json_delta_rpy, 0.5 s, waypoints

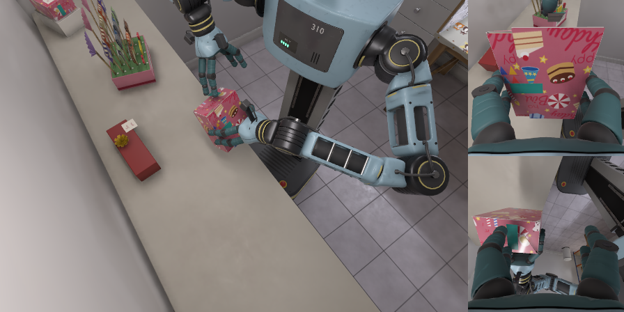R 326 -107 1128, -1 42 -91, -100 -9 -3, 112, tips 19 -66 131, 19 66 131, -19 66 131, -19 -67 131. L 393 -26 1053, 1 -83 -55, -100 -1 -1, 111, tips 19 61 131, 19 -67 130, -19 -66 131, -19 61 131. Base. Camera 683 261 1680, -31 -30 -90, -67 75 -2

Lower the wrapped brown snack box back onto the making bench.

{"right": {"position": {"x": 4.4, "y": -13.7, "z": 17.9}, "rotation": {"roll": -3.3, "pitch": -12.0, "yaw": 19.3}, "thumb": {"thumb_x": 0.0, "thumb_y": 0.1, "thumb_z": 0.0}, "index": {"index_x": 0.0, "index_y": 0.3, "index_z": -0.3}, "middle": {"middle_x": 0.0, "middle_y": -0.1, "middle_z": 0.1}, "ring": {"ring_x": 0.0, "ring_y": 0.1, "ring_z": 0.1}}, "left": {"position": {"x": 12.5, "y": -7.2, "z": -11.0}, "rotation": {"roll": 7.0, "pitch": 14.4, "yaw": 11.4}, "grip": 0.86, "thumb": {"thumb_x": -0.2, "thumb_y": -24.8, "thumb_z": 3.1}, "index": {"index_x": -1.0, "index_y": 38.1, "index_z": 6.0}, "middle": {"middle_x": -1.0, "middle_y": 36.6, "middle_z": 4.9}, "ring": {"ring_x": -1.0, "ring_y": -29.9, "ring_z": 3.0}}}
